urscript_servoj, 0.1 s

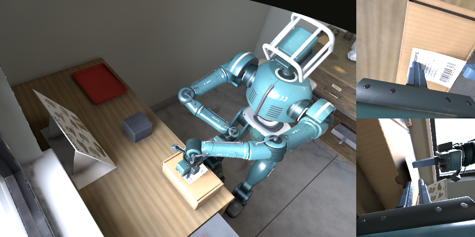R joints 65 19 -104 117 -19 -103 11, 472 -28 954, 98 -3 -18, 18 -1 98, 14. L joints 94 -3 -106 45 104 -82 -46, 578 -6 942, 0 0 -100, -100 3 0, 0. Torso joints 398. Base. Camera 1075 344 1957, -50 -46 -74, -75 65 11
servoj([1.1330, 0.3366, -1.8213, 2.0451, -0.3339, -1.8011, 0.1881]) # right
rq_move(222) # right
servoj([1.6386, -0.0481, -1.8461, 0.7843, 1.8181, -1.4258, -0.8006]) # left
rq_move(255) # left
set_torso([0.398])
set_base([0.000, 0.000, 0.0000])

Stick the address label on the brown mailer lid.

servoj([1.1951, 0.5071, -1.7980, 2.1602, -0.2205, -1.7162, 0.1825]) # right
servoj([1.6475, -0.0349, -1.8456, 0.8150, 1.8187, -1.4243, -0.7845]) # left
rq_move(190) # left
set_base([0.000, 0.000, -0.0001])
